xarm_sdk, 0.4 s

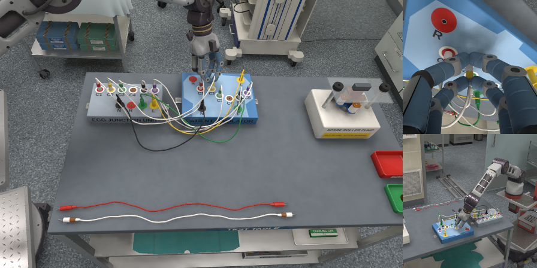R 1021 39 79, 10 -36 -93, 96 29 -1, 0, tips 18 -6 146, 18 5 146, -18 8 147, -18 -9 147. Base. Camera 705 -570 767, 25 49 -84, 93 -35 8
arm.set_servo_cartesian([1020.8, 38.9, 78.9, -179.4, 22.0, 106.9])
arm.set_gripper_position(0)
arm.move_thumb(18.4, -5.9, 145.8)
arm.move_index(18.4, 5.2, 145.9)
arm.move_middle(-18.4, 7.7, 147.0)
arm.move_ring(-18.4, -8.6, 147.1)
base.move(0.0, 0.0, 0.0)

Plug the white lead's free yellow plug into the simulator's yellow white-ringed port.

arm.set_servo_cartesian([1020.3, 38.1, 63.7, -179.2, 21.7, 107.0])
arm.move_thumb(18.4, -1.9, 143.8)
arm.move_index(18.4, -1.8, 142.8)
arm.move_middle(-18.4, -3.3, 143.0)
arm.move_ring(-18.4, 2.4, 143.1)
